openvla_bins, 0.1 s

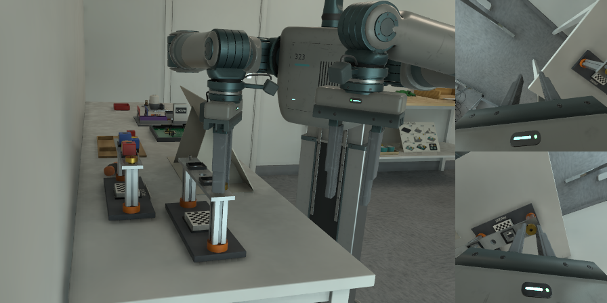R -14 63 885, -5 97 24, -21 22 -95, 27. L 193 67 724, -6 97 25, -87 -17 47, 44. Base. Camera 427, 5 -97 -24

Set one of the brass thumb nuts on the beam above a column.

128 128 128 128 126 127 88 128 128 128 128 128 128 88 128 128 128
